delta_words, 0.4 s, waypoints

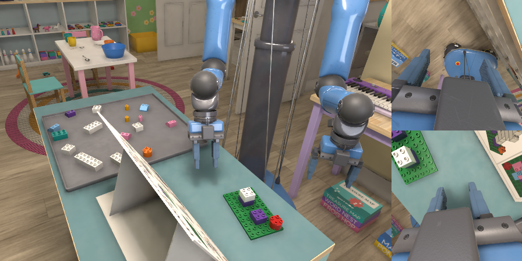R 51 510 641, 6 93 -37, -99 1 -15, 43. L 403 528 617, 0 100 0, -96 0 29, 94. Base. Camera 1394, 2 53 85, 100 -4 0

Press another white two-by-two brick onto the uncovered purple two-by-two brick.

R left 135 down 1 away 70 tipaway 3 cw 8 L right 0
